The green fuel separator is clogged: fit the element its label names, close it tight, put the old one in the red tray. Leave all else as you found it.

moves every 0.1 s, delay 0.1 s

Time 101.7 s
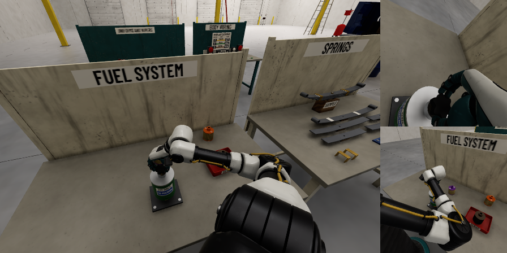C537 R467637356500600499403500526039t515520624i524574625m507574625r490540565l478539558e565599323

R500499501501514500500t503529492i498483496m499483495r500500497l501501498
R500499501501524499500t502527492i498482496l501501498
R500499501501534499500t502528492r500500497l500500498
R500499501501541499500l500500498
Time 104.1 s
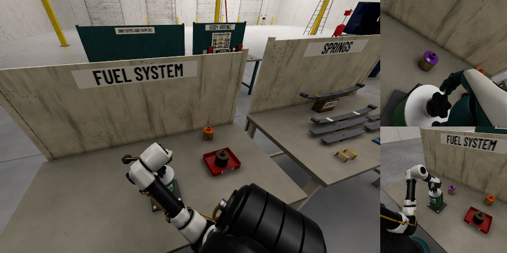C537 R467637357500600500493500600056t512511624i524582625m507583625r490541560l478540555e516635286

R499491499500495500500t502480500i500522499m500524500l501499503
R499482499500490500500t502482500i500520499r500501503
R499473499500484500500t501488499l500500501
R499464500500478500500m500503500r500500501l500500501
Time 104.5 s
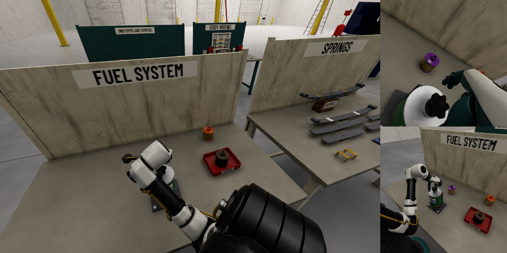C537 R467635357500600500486500599095t515493624i524603625m507604626r490540565l479538558e517634288

R499458500500474500500
R500458499500474500500l500501501
R500461498499476500500
R499470498499482500500
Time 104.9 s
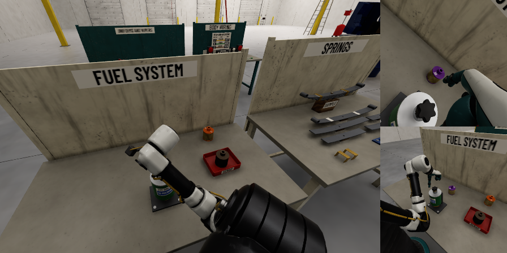C537 R467620357500600501456499590096t515488623i524605624m507607625r490540566l479539559e526628305

R498478497499488500500i500501500
R497488497499493501500
hold
hold
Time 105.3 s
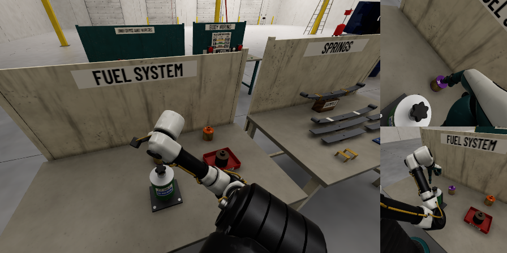C537 R467612356501600500440500580096t515488623i524605625m507607625r490540566l479539559e537618318

hold
hold
hold
hold
R497498499
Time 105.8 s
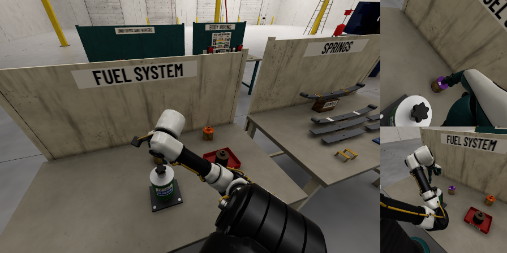C537 R467612357500600500440500580096t515488623i524605625m507607625r490540566l479539559e539617319

hold
R497499498
hold
hold
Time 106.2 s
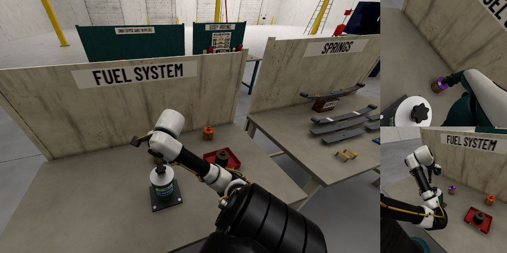C537 R467611356500600500440500580096t515488623i524605625m507607625r490540566l479539559e538617319

hold
hold
hold
hold
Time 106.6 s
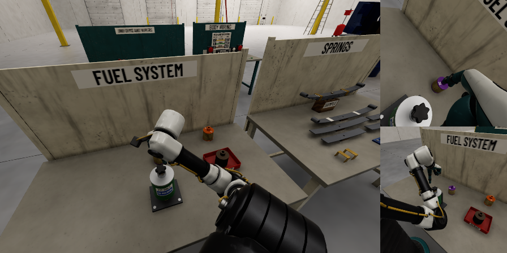C537 R467612356500600500440500580096t515488623i524605625m507607625r490540566l479539559e538618318

hold
hold
hold
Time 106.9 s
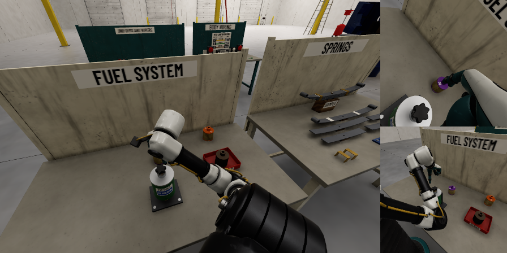C537 R467612356500600500440500580096t515488623i524605625m507607625r490540566l479539559e538618318

hold
hold
hold
hold
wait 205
done
